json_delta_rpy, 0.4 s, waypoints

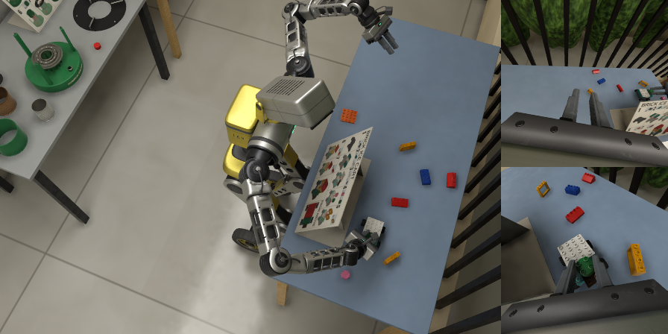R 497 -171 82, 29 69 -67, 92 -39 0, 30. L 334 436 409, 79 -21 -58, -26 -97 0, 20. Base. Camera 359 -819 1914, -20 37 -91, 92 39 -4

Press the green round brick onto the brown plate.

{"right": {"position": {"x": 0.0, "y": 0.3, "z": -0.9}, "rotation": {"roll": -0.2, "pitch": 0.3, "yaw": 0.0}, "grip": 0.01}, "left": {"position": {"x": 0.4, "y": 0.0, "z": 0.1}}, "base": {"forward": -0.2, "left": 0.0, "turn_left": 0.0}}
